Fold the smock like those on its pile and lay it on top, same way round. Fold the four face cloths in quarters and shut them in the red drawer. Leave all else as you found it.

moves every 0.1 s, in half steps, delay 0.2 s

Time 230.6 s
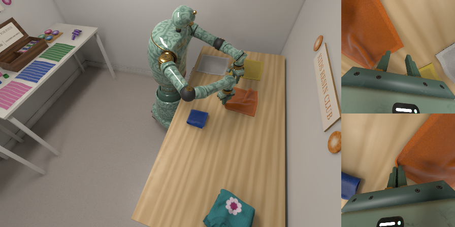C554 R580770466499600500593501537003e514707437 L606761510501600496475504597041e586724580

L499544502
L499540502498500499500
L499526502
L500508500
hold
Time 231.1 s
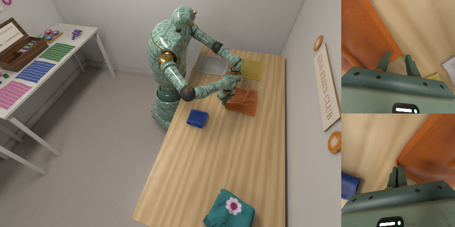C554 R580770466499600500593501537003e514707437 L604774510500600496477504597041e583733581

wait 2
L497500501
L497504501
L500506500
L500504500
L500502500
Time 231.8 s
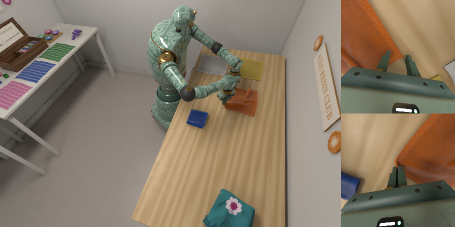C554 R580770466499600500593501537003e514707437 L603775510501600495477505597041e583733582

L499502502
L499504502
L499504502
L500504500
L498504499
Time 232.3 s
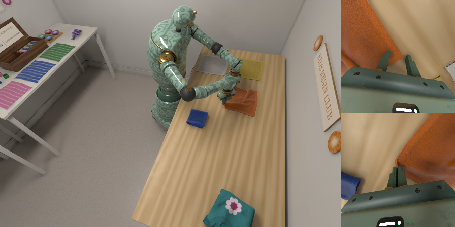C554 R580770466499600500593501537003e514707437 L604776510501600495477505597041e583734582

L497504501
hold
hold
L499504502502500501495
L500504500
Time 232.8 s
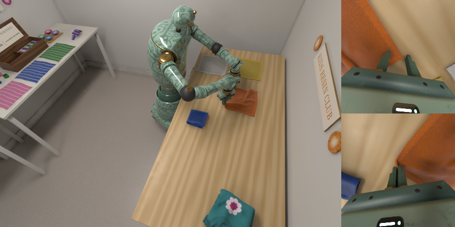C554 R580770466499600500593501537003e514707437 L604776510501600495477505597041e583734582

L501504498502500501495
hold
L501504498500500500494
hold
L499502497500500500495
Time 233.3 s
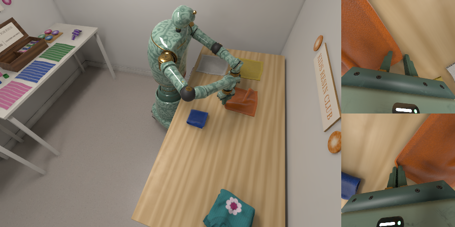C554 R580770466499600500593501537003e514707437 L604776510500600495477505597031e582734581

L499504497
L499504497502500501495
L501504498
L501504498500500500492
L502504496501500498492
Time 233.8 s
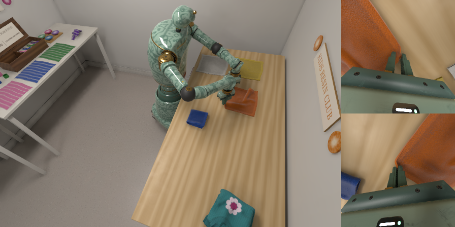C554 R580770466499600500593501537003e514707437 L604776509500600495478505597015e582733580

L501504498
L500504496
hold
hold
L500504500
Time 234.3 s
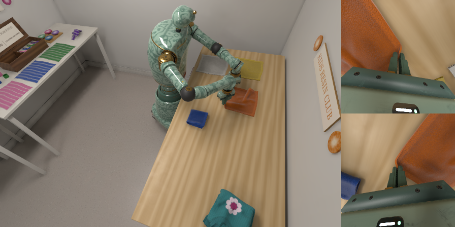C554 R580770466499600500593501537003e514707437 L604776508501600496478504597006e582732579

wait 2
R489494504502500501500 L488488508500486504500
R481490509504498500500 L473474517503472508500
R475488513506498501500 L467464521505468509500
R474488515507500503500 L466462522503468508500
R470488518507506503500 L462472523500474509500
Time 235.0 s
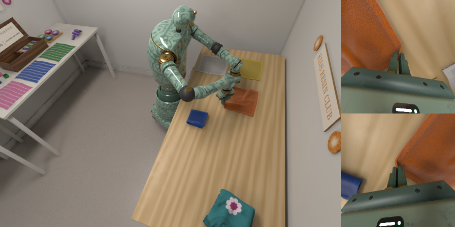C554 R577769467499600502593500538003e511706436 L601773510498600497466502594006e583732581

R465486520505512504500 L458482527500480509500
R462488523505516504500 L453486527500482509500
R464488523507518505500 L452486529500482509500
R463488525507518505500 L452488529500482509500
R462488523506518507500 L453488527499482508500
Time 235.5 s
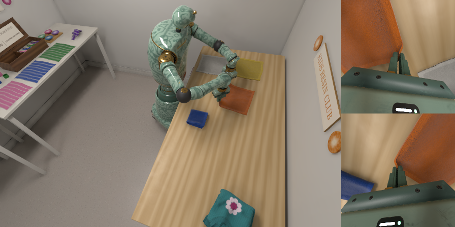C554 R570766471497600507595501531003e507706435 L592767516493600496448499586006e587732588

R461488524506516507500 L453488527499484508500
R461486524505516504500 L452488529500484509500e510500528
R459486524506518507500 L450486530501482512500
R456484525507518510500 L446484529501482512500
R454484526507518510500 L446484529501482512500
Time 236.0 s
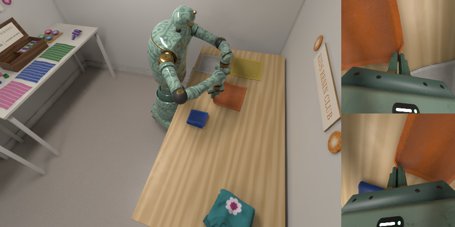C554 R560763478494599513599504516003e501707433 L580764523487599494436496577006e591731596

R454484526507518510500 L448484530501480513500
R454484526509518510500 L446482529501480513500
R454484526509520510500 L447482527503482512500e505498518
R455484522506520511500 L453482523505482513500
R457484518505520513500 L456482520505480513500
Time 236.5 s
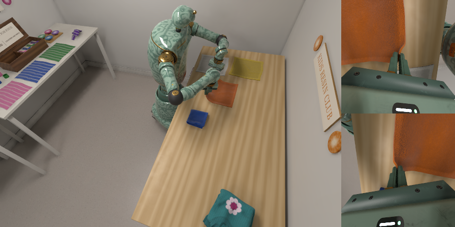C554 R548759484489597520599511499003e495707431 L566760531478597491424489564006e594729603

R459482519504520515500 L457482518507478514500
R462482518503520514500 L460484517507480514500
R475488511 L475488511
R489496504
R497500501501500503500
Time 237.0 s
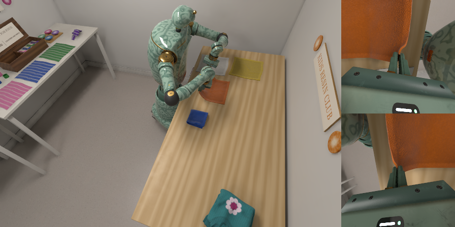C554 R537755490483595527596523482003e489706431 L554755536469594491416477549006e596727606

R500500500 L500500500
hold
R503498499 L501500498500498500500
R518496495501506498500 L516496494499494502500
R533494488501510498500 L533492488499492502500
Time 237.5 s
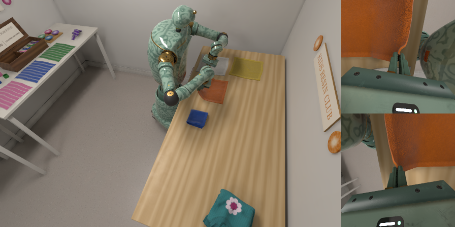C554 R536754490481594528595525481003e489706431 L554755537467594491416475548006e596726606

R541492487503510499500 L543490486497490501500
R541492487503510499500 L543492486498490499500e501500503
R541492487503510499500 L541492485498490499500
R541494485500510500500 L541492485497490501500
R539500486499512502500e524494504 L539500486501490503500
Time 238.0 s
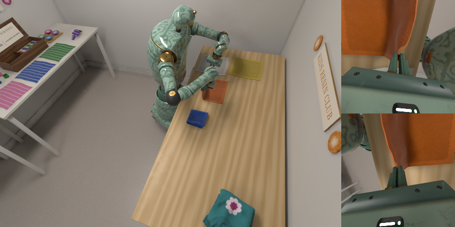C554 R544753487484594531594525475003e492706431 L562753534467594488413475542006e596726607

R535508489500512504500 L535508489503490503500
R534512491499510506500 L533512488505490504500
R533512490499510506500 L535512489505490504500
R533512490499510506500 L535512489505490504500
R533512490499510506500 L533512488505490504500
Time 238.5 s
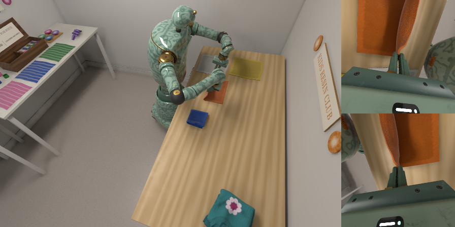C554 R554754484484593533590528466003e499706432 L572754530466593486410472534006e597726607

R533512488499510508500 L533512488505490504500
R532512488499510508500 L533512488505490504500
R528518490499510508500 L531516489507490505500
R525522493499510508500 L526522490506490507500
R525526493499508508500 L526526492506490507500
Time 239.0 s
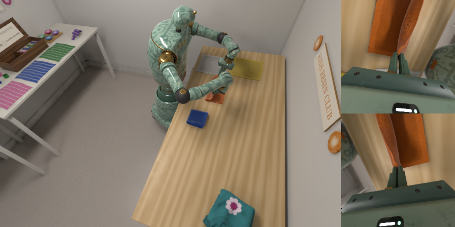C554 R563757481480592534584534458003e507708435 L581758527462592488409466524006e596725604

R525526493500508509500 L526526492506492507500e490514483
R525524493500508509500 L526526492507492505500
R523524493499510508500 L524526491507492505500
R518528495499508508500 L520528494505492504500
R512530497499506508500 L513530495505492504500
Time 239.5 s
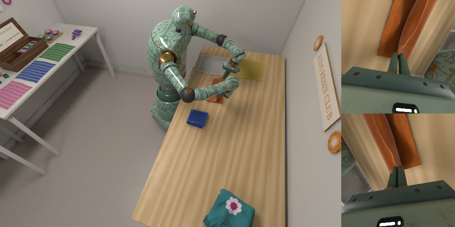C554 R570764479475590535578541452003e515710438 L588764524457590490410459515006e594727599

R512532497499506506500 L511530496505494504500
R510528498499506506500 L508528497505494504500
R505518498 L505518498
hold
hold
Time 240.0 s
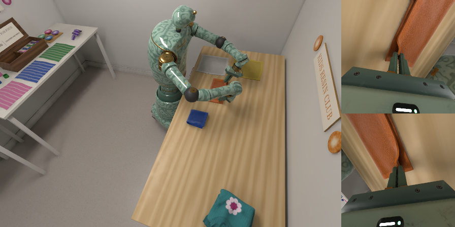C554 R574772477471588537572546447003e520714441 L592773522453588492412454507006e592729595

R497498501500502500500
hold
hold
R500498500500500500512 L499496502500500500510
R500494500500500500526 L502494501500500500522
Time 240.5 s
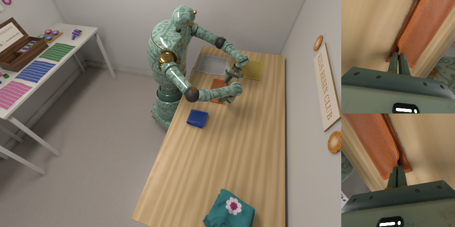C554 R575773477471588537571546447003e521714442 L593773522453588492412454506006e592730595

R503486497 L506486501
R508476491500500500512 L513478501500500500512
R514458482 L522458505
R514446478498498499500 L525446507
R506456487496486494500 L516452514499504493500
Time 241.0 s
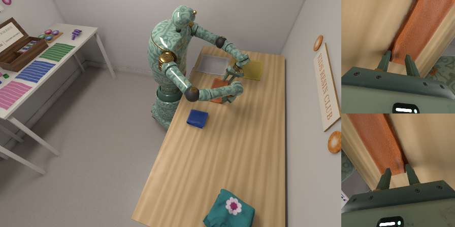C554 R576771476471588537571546447041e521713442 L594771522453588492412454506040e592728594

R495476498494476489500 L501470518499508487500
R488488501494470484500 L495480522498510484500
R487488501494468484500 L493480521498510484500
R487488501492468483500 L493480521497510486500
R488486501492470483500 L494480519497510486500
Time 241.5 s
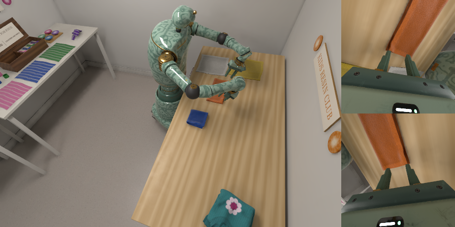C554 R576762474472591529581539456041e521706441 L597761526460591493409461511040e595722598

R490486502494470484500 L494480519496510483500
R490488502493468486500 L494480519496510483500
R490488502493468486500 L494480519497510486500
R488486501492470483503 L496480520497510486500
R488486501494470484500 L494478519498510484500
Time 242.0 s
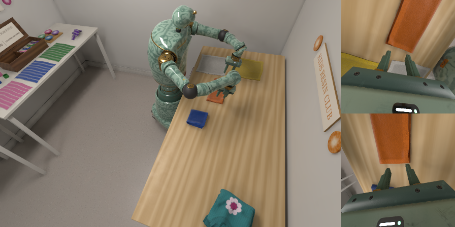C554 R574759474480597516595523481041e517703439 L596756531473596493405475520040e598719605

R490486502493470486500 L493478521498510484503
R492488503493468486500 L494480519498510484500
R490488502492468483500 L496480520497508486500e504494517
R490486502492470483500 L494478519497510486500
R489486504493470486500 L494478519497510486500
